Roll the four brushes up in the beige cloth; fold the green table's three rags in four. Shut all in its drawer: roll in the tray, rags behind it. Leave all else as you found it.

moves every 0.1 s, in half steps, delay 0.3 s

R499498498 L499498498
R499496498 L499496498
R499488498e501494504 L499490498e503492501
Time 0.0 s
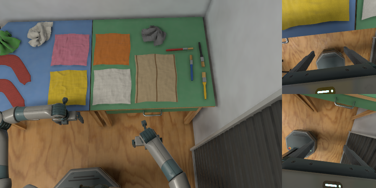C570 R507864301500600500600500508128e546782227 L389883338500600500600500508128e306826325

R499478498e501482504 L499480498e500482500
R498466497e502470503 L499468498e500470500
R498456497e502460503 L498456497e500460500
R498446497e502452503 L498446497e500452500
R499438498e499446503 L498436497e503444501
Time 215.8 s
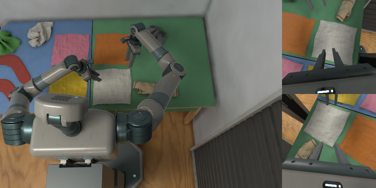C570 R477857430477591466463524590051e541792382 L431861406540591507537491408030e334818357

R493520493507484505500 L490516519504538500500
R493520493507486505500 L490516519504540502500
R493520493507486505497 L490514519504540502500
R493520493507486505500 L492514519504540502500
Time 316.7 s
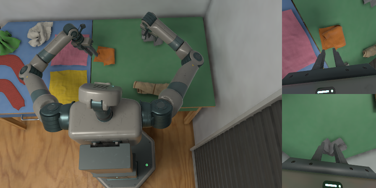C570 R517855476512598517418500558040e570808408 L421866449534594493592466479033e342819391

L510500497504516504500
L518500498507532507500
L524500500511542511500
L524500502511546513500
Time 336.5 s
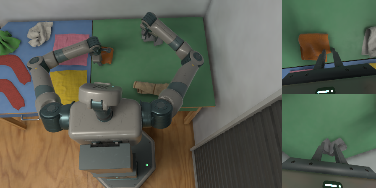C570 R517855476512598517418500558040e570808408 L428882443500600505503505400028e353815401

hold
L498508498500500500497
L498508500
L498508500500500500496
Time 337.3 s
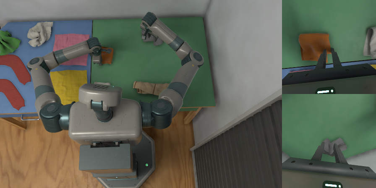C570 R517855476512598517418500558040e570808408 L428883444500600506503506400019e353815400

L498508502500500502497
hold
L500508502500500502497
L498508504502500500500
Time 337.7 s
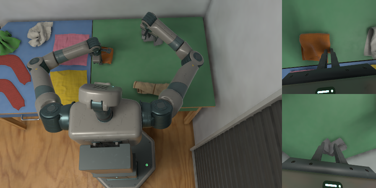C570 R517855476512598517418500558040e570808408 L428883444500600507503507400011e353815400

L498508502502500500497
L498508502
L498508502502498500497
L498508504504498502500
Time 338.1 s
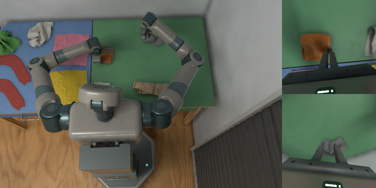C570 R517855476512598517418500558040e570808408 L429883445500600508502508400003e353815401

hold
hold
L498508500502500500500
hold
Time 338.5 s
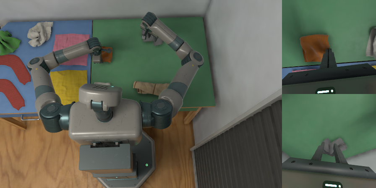C570 R517855476512598517418500558040e570808408 L429883446500600510503510401002e353816401

hold
hold
L496492500506504499500
L494476503514508501500
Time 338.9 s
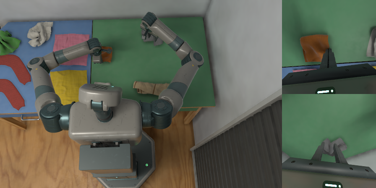C570 R517855476512598517418500558040e570808408 L429883446500599511503511401002e353816400

L490468503520510500500
L488466505524510500500
L483478508524510500500
L477488512526512497500
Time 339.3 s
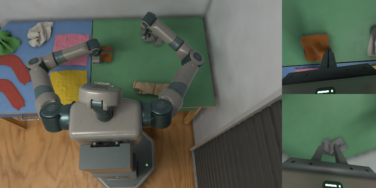C570 R517855476512598517418500558040e570808408 L428880447500599517500517401002e350815400

L470496519528512499500
L464498522528512497500
L466498520524510500500
L473500515518508498500
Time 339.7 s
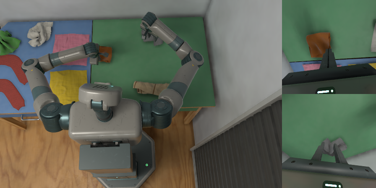C570 R517855476512598517418500558040e570808408 L424878449503594533493533406002e344814396

L485506510
L492512505506502499500
hold
L500506500
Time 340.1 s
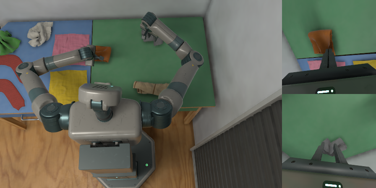C570 R517855476512598517418500558040e570808408 L419878452505591541490542410002e338814391

hold
hold
hold
L495498494
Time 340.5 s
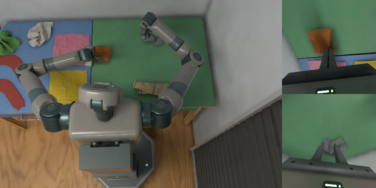C570 R517855476512598517418500558040e570808408 L419880452505591542489542410002e338815390

L493498493500500500510
L493498493500500500506
L495498492
L497496492500500500507
L499496492500500500513
L499494492
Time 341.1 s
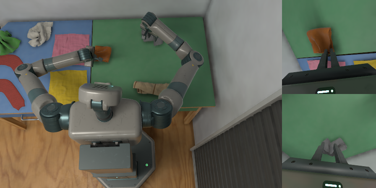C570 R517855476512598517418500558040e570808408 L419880451505591542489542410005e337815390

L499494490
L498492482
L497490472500500500504
L497486466
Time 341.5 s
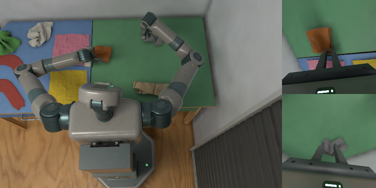C570 R517855476512598517418500558040e570808408 L418879450505591542489542410018e336815389

L496484464500500500503e489490495
L499482474
L502482484496502500503
L507482491492502503500
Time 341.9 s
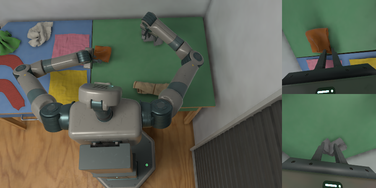C570 R517855476512598517418500558040e570808408 L418877446505591542489542410025e335814388

L512480495488504503503
L518476496484506504500
L524474498480508504503
L528474497476508504500
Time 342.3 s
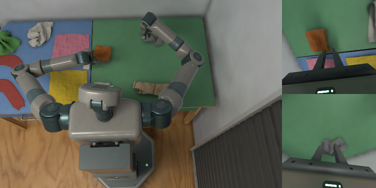C570 R517855476512598517418500558040e570808408 L418875444505592539488539409031e335812390

L532472499472508505503
L538472500469510507500
L542470500467512507503
L546468501465514508500
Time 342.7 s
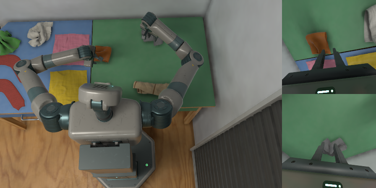C570 R517855476512598517418500558040e570808408 L422871443504596529484529406037e340808396

L546468501465512508500
L534474501472510505500
hold
hold
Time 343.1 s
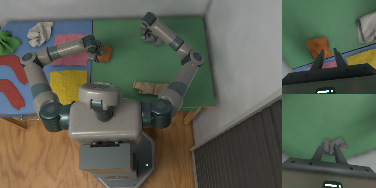C570 R517855476512598517418500558040e570808408 L429866444501600509476509403040e352803405

hold
hold
hold
R502504500498512502500e497490506
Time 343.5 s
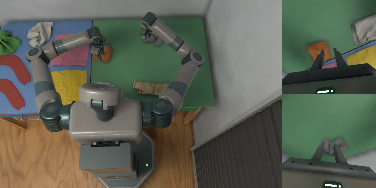C570 R517855476512598517418500558040e570808408 L432864444500600499473499404040e356802408

R502508500498524504500e497484508
R504510500498534504500e495488509
R502512500500536504500
R502512502500536504500
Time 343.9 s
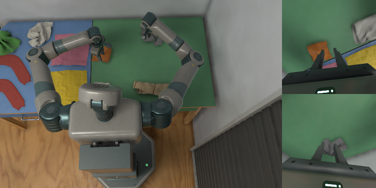C570 R517856476512598517420499560040e570806408 L432864444500600500473500404040e356802408

R502512502501536506500
R504512502501536506500 L500498498
R504512500501536506500
R504512500501536506500
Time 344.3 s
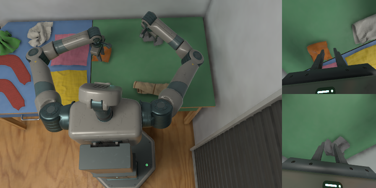C570 R518858477512598514434498575040e569807409 L432864444500600500473500404040e356802408

R504512500500536504500
R504512502500536504500
R502512502498536504500
R502514500499536506500
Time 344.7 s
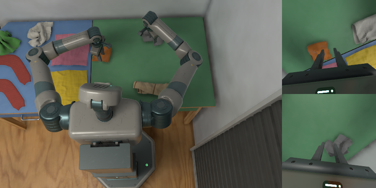C570 R519860477512599511451496587040e568809408 L432864444500600500473500404040e356802408

R502514500501536506503
R504512500501536506500
R504510502501538506500
R504512502500536504500
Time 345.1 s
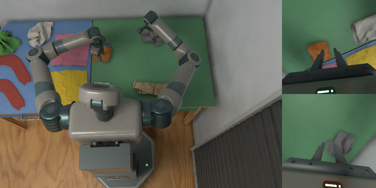C570 R519863477511599508471495595040e566812408 L432864444500600500473500404040e356802408

R502512502500536504500
R502514500500536504500
R502512500501536506500
R504512500501536506500
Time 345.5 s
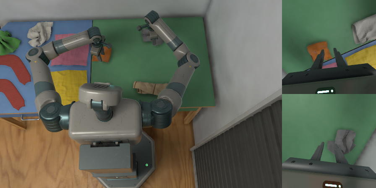C570 R520865478509599506492494599043e565814408 L432864444500600500473500404040e356802408

R504512502501536506500
R504512502499536506500
R502512502499536506500
R504512502500536504500
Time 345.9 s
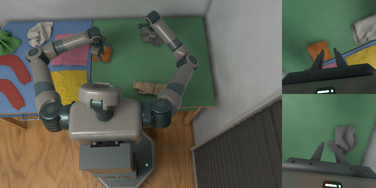C570 R521868478507600504515495599043e564816407 L432864444500600500473500404040e356802408

R504512500500536504500
R504512500500536504500
R502512500501536506500
R502514500501536506500
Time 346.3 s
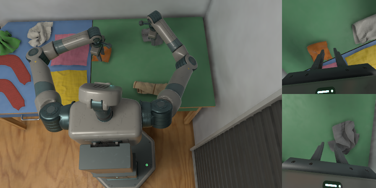C570 R521870479505600503533496594043e563818406 L432864444500600500473500404040e356802408

R502512502501534506500
R502508500500524504500
hold
R500498498500504500500
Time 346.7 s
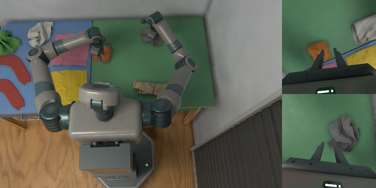C570 R522873479502600502552497585043e562821405 L432864444500600500473500404040e356802408

hold
hold
hold
R502510498500502500500
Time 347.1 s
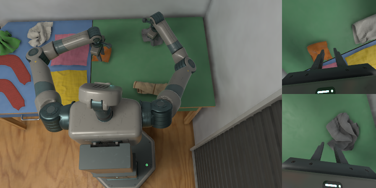C570 R522873480501600502559498581043e562821405 L432864444500600500473500404040e356802408

R504522500500504500500
R504530500500506500500
R504530502
R502526500500504500500
R500522500
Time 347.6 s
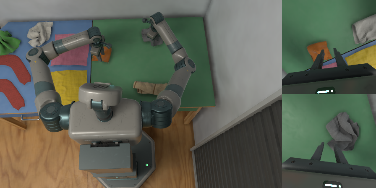C570 R522876480501600502560498580043e562822404 L432864444500600500473500404040e356802408

R500520498
R500516498
R500514498
R500512498
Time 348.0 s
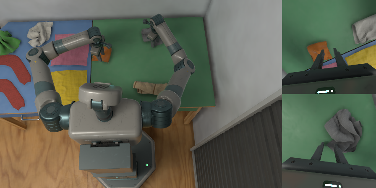C570 R523880480501600501562498578043e561824404 L432864444500600500473500404040e356802408

hold
hold
hold
hold
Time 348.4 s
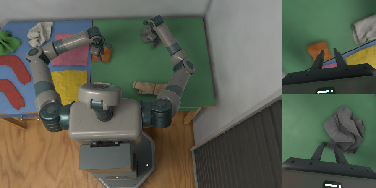C570 R523882480501600502562498578043e561824404 L432864444500600500473500404040e356802408

R500506500500500500495
R502506502
R502506502498500500494
R504506504
R504506504498500500493
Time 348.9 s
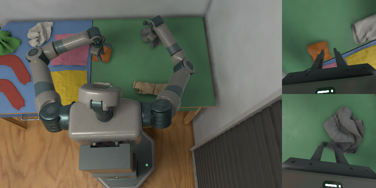C570 R523883480502600502562497578038e561824404 L432864444500600500473500404040e356802408

R504506504500500500500
R504506502500500500494
R506506503
R506506501500500500495
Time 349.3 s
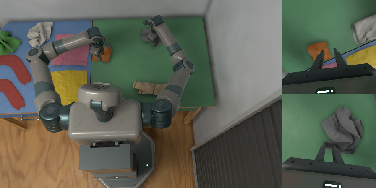C570 R524882481502600502562497578025e560824404 L432864444500600500473500404040e356802408

R506506503
R504506502500500500495
R506506503
R504506504500500500497
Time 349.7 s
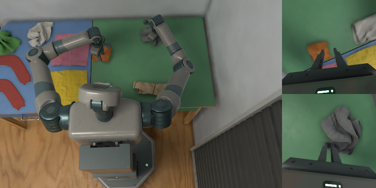C570 R524882482502600503562497578014e560823404 L432864444500600500473500404040e356802408

R506506503502500498500
R506506503502500498497
R506506503
hold
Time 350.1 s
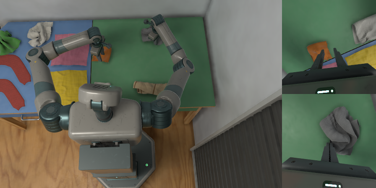C570 R525882483502600503562496578002e560823405 L432864444500600500473500404040e356802408

hold
hold
hold
R502498498e496490502 L500490498e502492502
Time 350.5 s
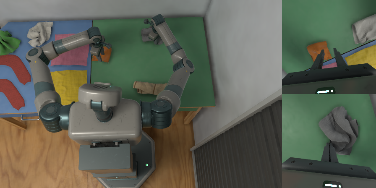C570 R526882484503600504562495578002e560823405 L432864444500600500473500404040e356802408

R502484498e496476502 L500476498e502478502
R502464498e496460502 L500458498e502460502
R500442498e496448504 L500442498e502448502
R498432496e496442504 L500434496e502442504
R498436496e496442504 L500438496e502444502
R500440498e494444505 L500442498e504446502
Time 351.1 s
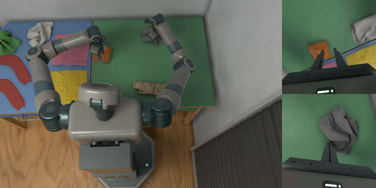C570 R526880484503600504562495578002e561818405 L432860444500600500473500404040e355797408

R500446498e494446505 L500446498e504448502
R500448498e494448503 L500448500e504450502
R500448498e494448503 L500448498e502450500
R500448498e494448503 L500448498e502452500
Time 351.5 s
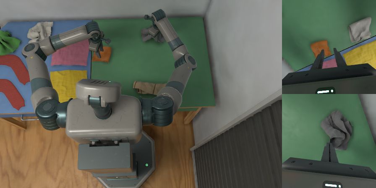C570 R526869484503600504562495578002e561809405 L432850444500600500473500404040e355787408

R500448498e494448503 L500450496e502452500
R500454498e492450503 L498456498e502456500
R500468498e492460501 L498470498e504466498
Le504480500
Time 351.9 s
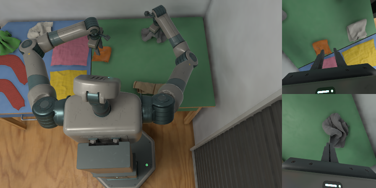C570 R526861484503600504562495578002e561800405 L433841444500600500473500404040e355779408

hold
hold
hold
hold
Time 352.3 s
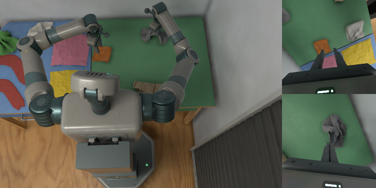C570 R526856484503600504562495578002e561795405 L432837444500600500473500404040e356774408

hold
R498492496 L500496496500498498500
R493468493505494506500 L501496492499496488500
R489442487507488511500 L501494488498494476500
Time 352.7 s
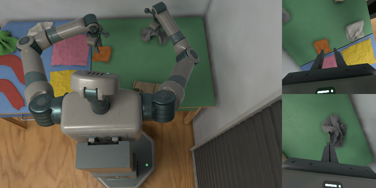C570 R526856484503600504562495578002e561795405 L432837444500600500473500404040e355774408

R486420481510484515500 L500494484497492468500
R481412476508482519500 L498494482496490464503
R479412474508482519500 L500494482496490462500
R477414474508480521500 L500494482496490462504
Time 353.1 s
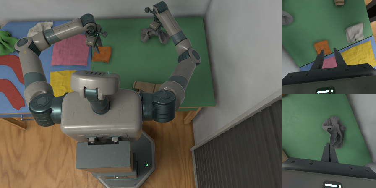C570 R525849483498600507558495581002e565795403 L433836443510599499476501403040e350776405

R477416472508480521500 L502494482496490462500
R475416468506480521500 L502494482496490462500
R475418466506482521500 L500494482496490462500
R474418464506482521500 L500492482496490462500
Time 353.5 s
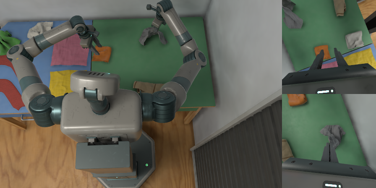C570 R520833478484598512548497588002e571793400 L433836440533594498483504401044e341781396

R474420462506482523500 L500492484496490462500
R472422463506480523500 L502492484496490462503
R470424461506480523500 L502494484496490462500
R470426459506480523500 L502494482496490462500
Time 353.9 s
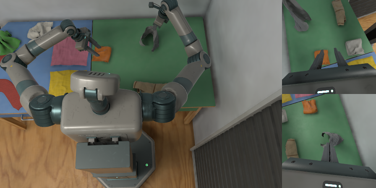C570 R517821474473595513541499591002e576791398 L433835438551586498489504401044e332786386

R467426455507482525500 L500494482496490462500
R465426451507480527500 L500492482496490462500
R465428447505480528500 L500492484496490462500
R464430445505480528500 L500492484498490462503
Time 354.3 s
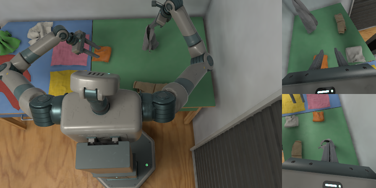C570 R512809467459590513530500595002e580790396 L433834435568573499496503400047e326791376

R462432441503480528500 L502494484496490462500
R460432440503480528500 L502494484496490464500
R459432436503480528500 L501496488497494474500
R457434434503480530500
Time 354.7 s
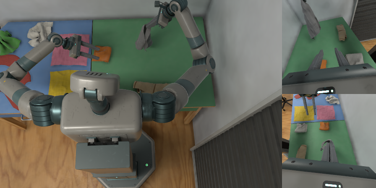C570 R505796457442581510518501598002e582791393 L434833432584555503503501400050e323797366

R457434430503478530500
R455436428503478532500
R454438426503478532500
R455442428501480530500
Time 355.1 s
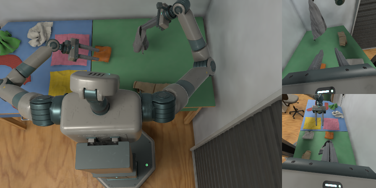C570 R498785447429570504507501600002e582794391 L434833432588547504505500400050e322800361

R469456447500484522500
R481476470
hold
hold
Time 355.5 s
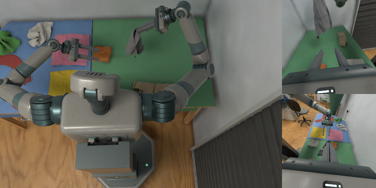C570 R492777437419559498497500600002e581797390 L434833432588547504505500400050e322800361

hold
hold
R502498496
hold
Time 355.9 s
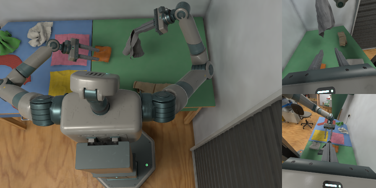C570 R491776436418557496495500600002e580798390 L434833432588547504505500400050e322800361

R504498496
R504500496
hold
hold
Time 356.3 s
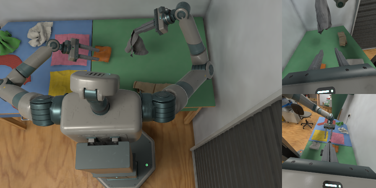C570 R491776436418557496495500600002e581798389 L434833432588547504505500400050e322800361

hold
hold
hold
hold
